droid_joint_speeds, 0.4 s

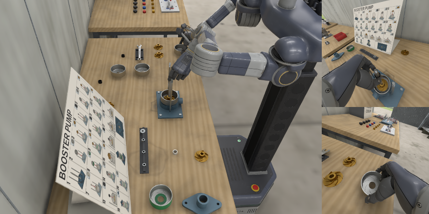R joints 98 85 -127 120 19 -72 148, 342 -466 36, 40 0 -92, 0 -100 0, 59, tips 15 -4 125, 15 96 127, 7 44 74, -10 40 66, -21 39 59. L joints 2 102 -101 102 67 -104 164, 455 2 177, 33 -20 -92, -52 -86 0, 8, tips 16 -31 124, 16 -62 125, 7 -45 63, -10 -43 56, -22 -42 51. Torso joints 550. Base. Camera 586 985 959, -6 -71 -70, -100 7 2

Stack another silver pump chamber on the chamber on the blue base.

[0.00, -0.01, -0.01, -0.01, -0.01, 0.00, 0.01, 0.47, 0.001, 0.021, 0.002, 0.001, -0.015, 0.004, 0.000, 0.000, -0.008, 0.000, 0.000, -0.006, -0.001, 0.000, -0.005, -0.07, -0.40, -0.35, -0.09, -0.38, 0.19, 0.21, 1.00, 0.000, 0.000, 0.000, 0.000, 0.000, 0.000, 0.000, 0.000, 0.000, 0.000, 0.000, 0.000, 0.000, 0.000, 0.000, 0.001, 0.000, 0.000, 0.000]
